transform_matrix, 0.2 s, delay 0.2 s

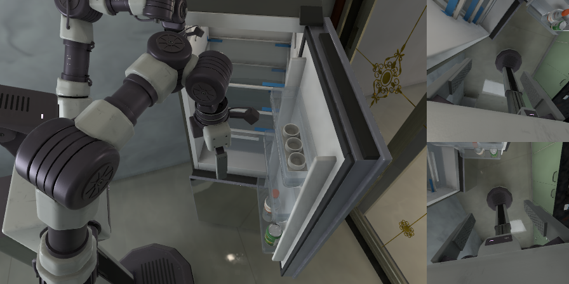R 439 -75 1500, 0 0 -100, 0 -100 0, 104. L 437 346 1418, 0 0 -100, 0 -100 0, 104. Camera 354 -454 2048, 13 60 -79, 96 -27 -4
right matrix: 1.000 0.000 -0.002 0.439 0.000 -1.000 -0.001 -0.075 -0.002 0.001 -1.000 1.500; gripper: 0.104
left matrix: 1.000 -0.001 0.001 0.437 -0.001 -1.000 -0.003 0.346 0.001 0.003 -1.000 1.418; gripper: 0.104

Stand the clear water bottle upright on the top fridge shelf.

right matrix: 1.000 0.000 -0.002 0.440 0.000 -1.000 -0.001 -0.075 -0.002 0.001 -1.000 1.470
left matrix: 1.000 0.000 0.001 0.438 0.000 -1.000 -0.002 0.345 0.001 0.002 -1.000 1.388
